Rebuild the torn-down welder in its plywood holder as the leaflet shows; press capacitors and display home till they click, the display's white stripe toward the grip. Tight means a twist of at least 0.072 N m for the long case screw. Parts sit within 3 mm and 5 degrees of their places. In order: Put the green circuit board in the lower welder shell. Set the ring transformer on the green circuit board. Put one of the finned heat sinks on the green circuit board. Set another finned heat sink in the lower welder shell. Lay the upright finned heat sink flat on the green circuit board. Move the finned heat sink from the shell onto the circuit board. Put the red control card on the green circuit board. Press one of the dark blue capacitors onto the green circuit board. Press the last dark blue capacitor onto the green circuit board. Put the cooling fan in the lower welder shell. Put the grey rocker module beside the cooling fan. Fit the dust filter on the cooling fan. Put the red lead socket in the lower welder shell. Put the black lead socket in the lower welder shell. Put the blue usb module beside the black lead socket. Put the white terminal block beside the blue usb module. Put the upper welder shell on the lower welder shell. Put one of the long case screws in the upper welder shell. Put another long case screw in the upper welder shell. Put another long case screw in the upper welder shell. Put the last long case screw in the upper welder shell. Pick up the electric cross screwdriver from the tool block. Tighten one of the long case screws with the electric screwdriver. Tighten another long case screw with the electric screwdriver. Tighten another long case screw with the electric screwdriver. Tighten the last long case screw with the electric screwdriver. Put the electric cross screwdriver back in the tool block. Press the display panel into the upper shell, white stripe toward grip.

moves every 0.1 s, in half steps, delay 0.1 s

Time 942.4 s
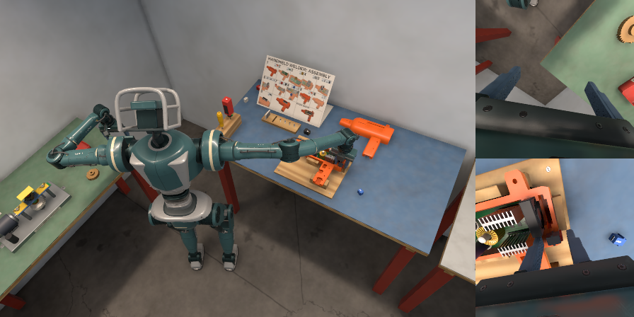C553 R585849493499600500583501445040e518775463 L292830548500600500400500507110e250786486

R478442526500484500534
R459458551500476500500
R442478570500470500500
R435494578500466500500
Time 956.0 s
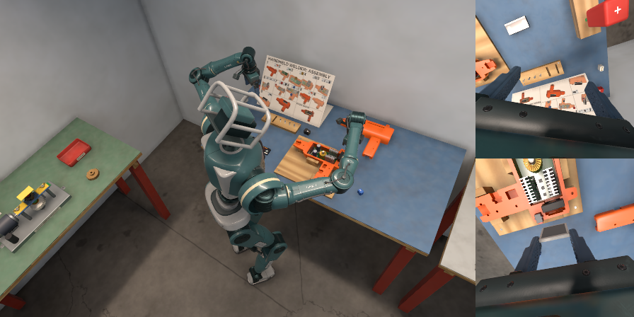C553 R593826497500600500560500580049e565786429 L482793580500600500459500591110e415772589

hold
hold
hold
hold
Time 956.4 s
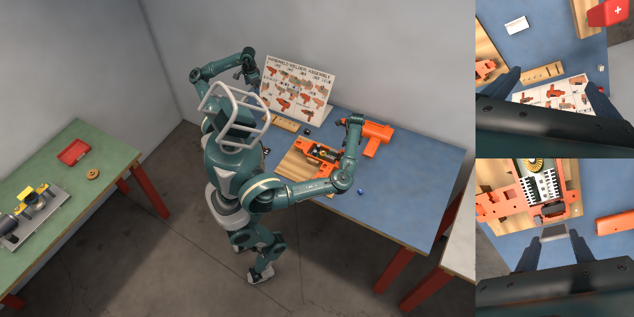C553 R593829498500600500557500582049e565787429 L482793580500600500459500591110e415772589

R495518506500498500500
R491534516500496500500
R490536517
R493526510500498500500
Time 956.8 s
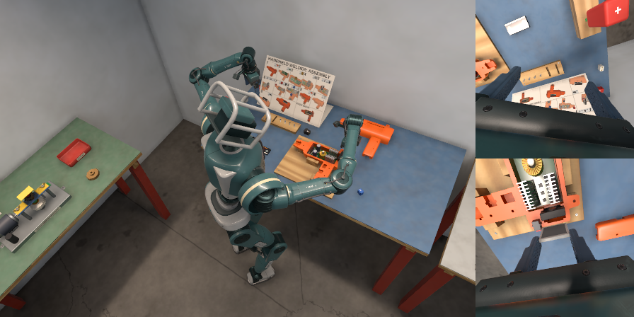C553 R591834500500600500555500583049e565788430 L482793580500600500459500591110e415772589

R496520505
R497516501
R500514500
R500512500
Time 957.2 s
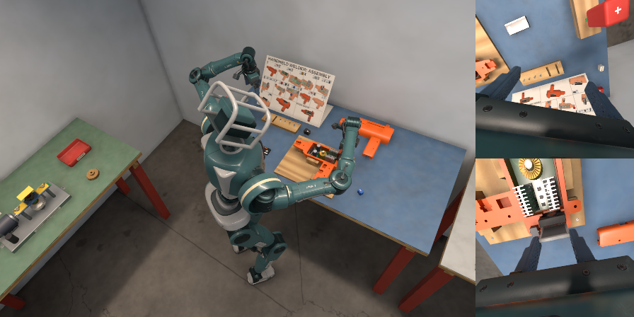C553 R591838501500600500555500584049e564791431 L482793580500600500459500591110e415772589

R500510500
R500508500
R500508500
R500510500
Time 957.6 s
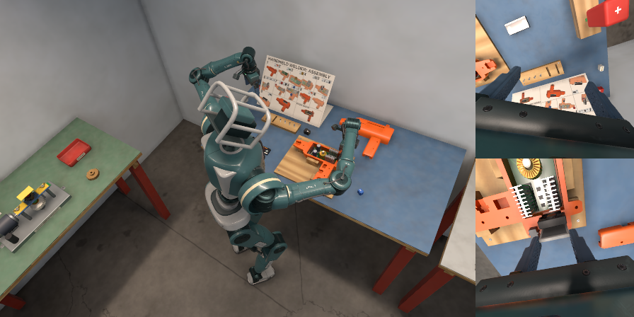C553 R591840501500600500555500584049e564792431 L482793580500600500459500591110e415772589

R500514500
R500516500
R500518500
R500518500
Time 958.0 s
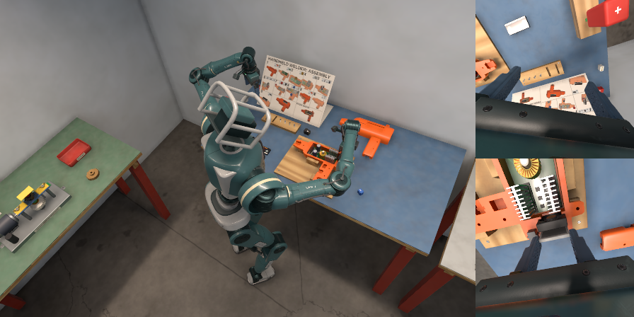C553 R591843501500600500555500584049e564793431 L482793580500600500459500591110e415772589

R500518500
R500514500
R500508500
hold
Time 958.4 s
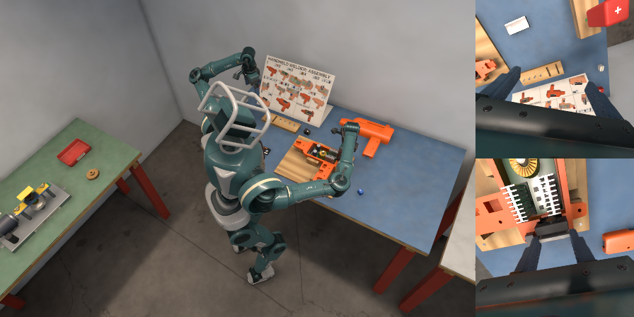C553 R591846501500600500555500584049e564795431 L482793580500600500459500591110e415772589

hold
R500504500500500500515 L502504510499492502500
R500502500 L501508522498480504460
R500490500 L500514544498460505460
R499472497 L500520562496444505460
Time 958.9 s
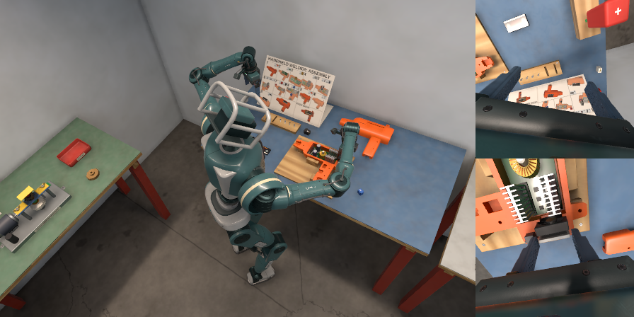C553 R591847501500600500555500584056e564795431 L482793581499600499455500589110e415772589

R494460484 L502526572493434506500
R490456465 L503528576493430506500
R483462435 L504526579493428506500
R478470413 L503526580493426506460e511502505
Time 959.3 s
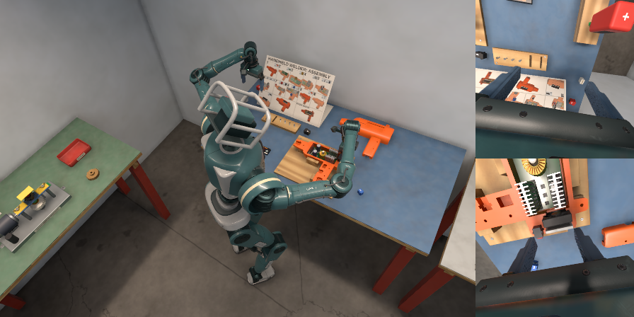C553 R589839497500600500555500584064e565792427 L482799596496600493418501558106e416773590

R474480402 L504526579492428503460e515504507
R472484399 L505528579490426502500e517498506
R471486401 L508526578491428500500e518488504
R471488399 L508526578492428498500e520484505
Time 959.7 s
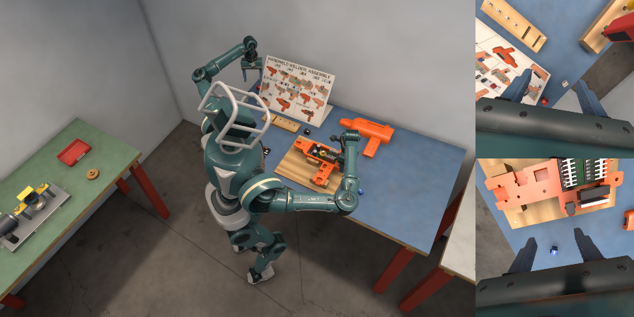C553 R585834480501600500555499584064e566792405 L483804611498599485401500513075e419773591

R472488399 L509524581493426497500e523490506
R472486399 L509526581491428496500
R472488399 L511528582492428494500
R472486399501500503500 L512526585493426492500
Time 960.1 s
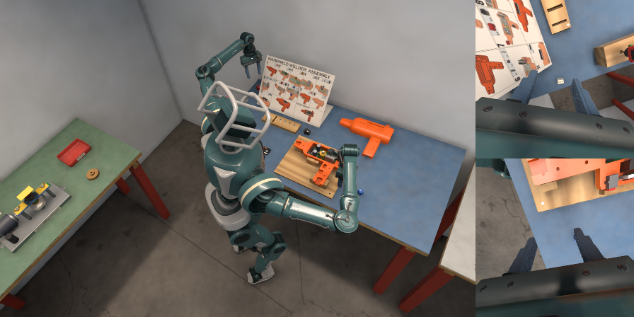C553 R578831456501600500555499584064e561790384 L484811631510597479411499454057e424771592

R472486397 L512528585495426491500
R473486400 L511532582495428491500
R473488400 L511542577496428489500
R472488397 L510552570498426490500
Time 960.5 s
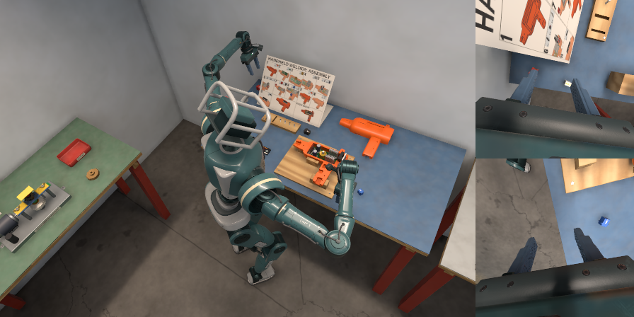C553 R572828434500600501555499584064e549787364 L486817648525595484448499415057e432770593

R471488396 L507566556498426490500
R472488402 L508574541501426489500
R476496414 L507580527503426488500
R479504431 L507582514503428488500
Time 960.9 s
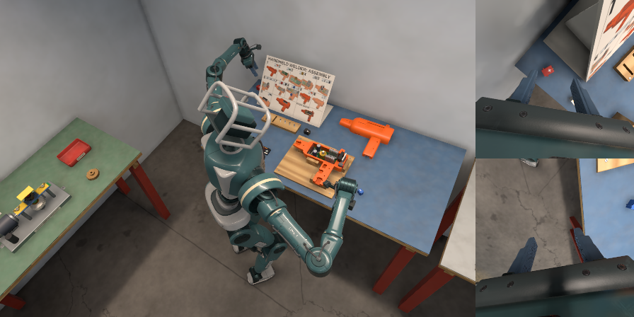C553 R566826413500600501555499584064e530781347 L487831661536593500501499400057e433775594

R488516459 L505580509503432488500
R497522483 L504574506504438491500
R502516496 L503552503503454493500
R500506500498500499500 L502530501502472495500
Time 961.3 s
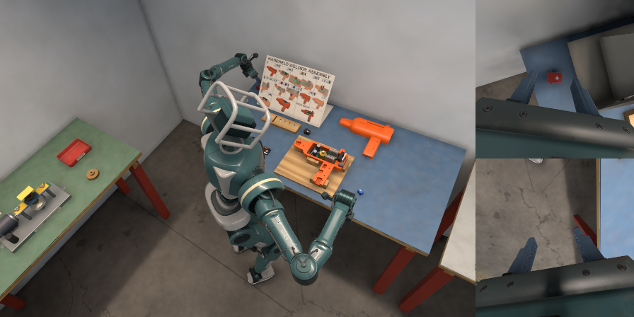C553 R563828403499600501555499584064e520777341 L487848663537590521549500413057e424779593

L500516500501486498500
R500500500 L500506500
hold
hold
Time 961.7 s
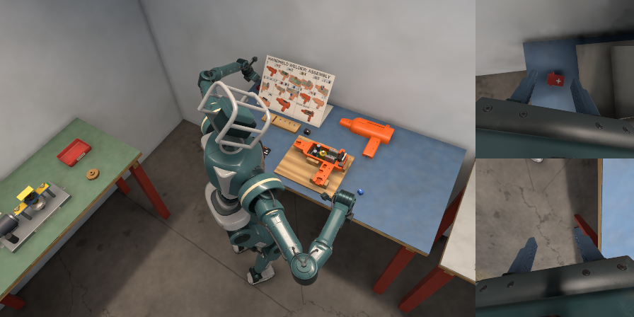C553 R563829403500600501555500584064e520778341 L487853664536589527560500420057e423780592

hold
hold
L503498497
L505498494500498500500
L503498493
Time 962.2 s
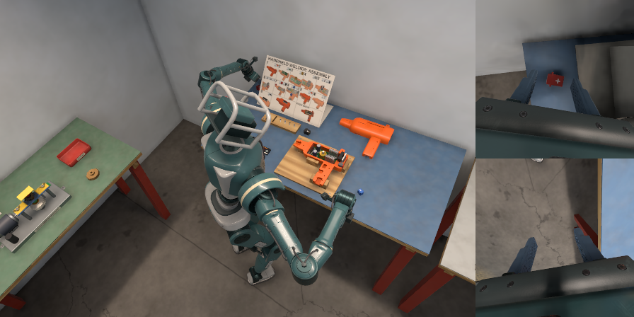C553 R563829403500600501555500584064e520778341 L488852663536589527560500420057e423780592

L502500496
L501512498
L503524499
L500532500
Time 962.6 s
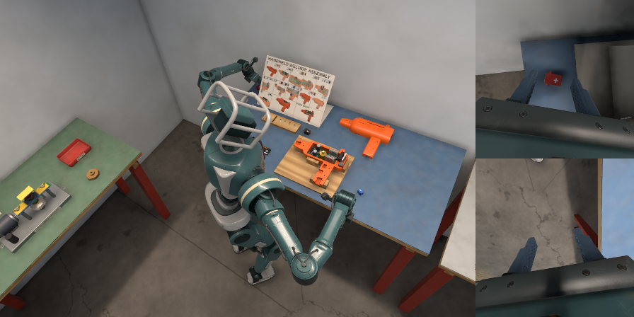C553 R563829403500600501555500584064e520778341 L488854662536589527561500421057e423780592

L500530500
L500526500
L500520500
L500510500
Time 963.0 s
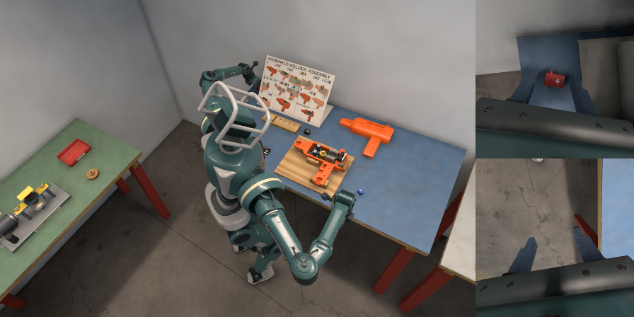C553 R563829403500600501555500584064e520778341 L488860662536589528561500421057e425781593

hold
L500500500
L500500500500500500460
L500500500500500500460
L500500500500500500460
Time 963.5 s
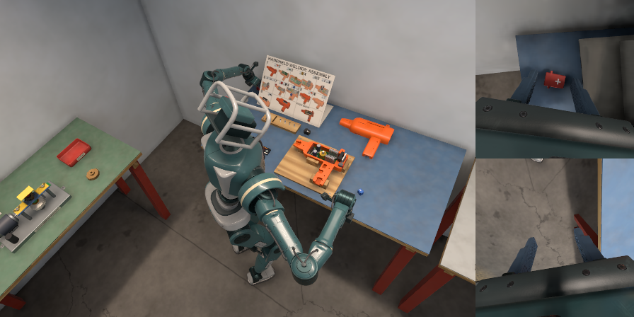C553 R563829403500600501555500584064e520778341 L488861662536589528561500421052e426781593

L500500500500500500460
L500500500500500500465
hold
hold
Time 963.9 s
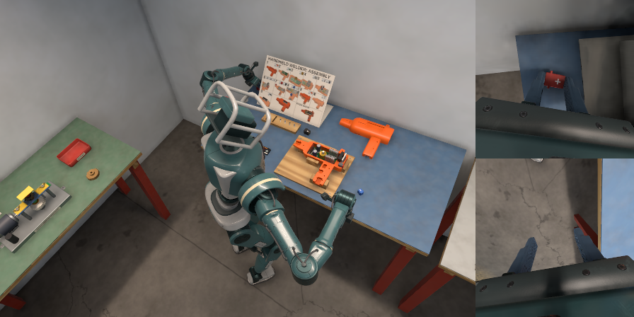C553 R563829403500600501555500584064e520778341 L488861662536589527561500421032e426781593

hold
L500486500
L500468500500504500500
L501438498500520500500
L501414494500538500500
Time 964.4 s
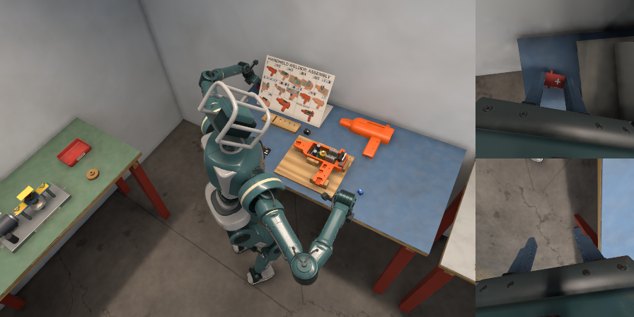C553 R563829403500600501555500584064e520778341 L488858663536589527560500420032e425781593

L491406481500548500500
L483416461500550500500
L467444437500552500500
L459470413500554500500
